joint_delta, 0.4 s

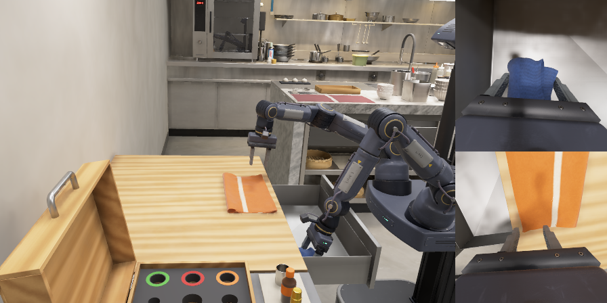R joints 3 66 59 39 -72 96 -62, 664 -121 931, 9 0 -100, 100 -1 9, 50. L joints -14 52 -24 107 -53 1 51, 529 208 695, 38 0 -93, -1 -100 0, 92. Torso joints 424. Base. Camera 913 1321 1485, -8 -94 -33, -100 7 3

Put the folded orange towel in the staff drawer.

L577347650544521654398500 B500500500
